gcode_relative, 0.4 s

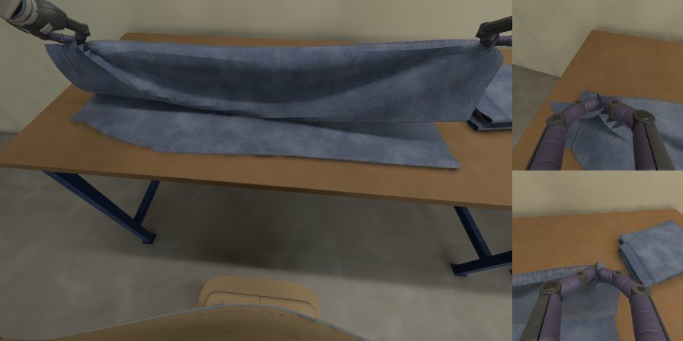R 585 -400 1033, 79 -14 -59, -18 -98 0, 0, tips 0 -9 143, 0 7 143. L 611 492 989, 72 26 -64, 34 -94 0, 0, tips 0 10 145, 0 -5 144. Base. Head 6 54. Camera 112 7 1211, 58 6 -82, 10 -100 0

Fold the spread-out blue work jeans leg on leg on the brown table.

T1 G91 G1 X-26.8 Y-0.1 Z-32.8 A-0.7 B-2.9 C0.1 S0.0
T2 G91 G1 X-20.4 Y0.0 Z-24.6 A1.3 B-4.0 C-0.1 S0.0
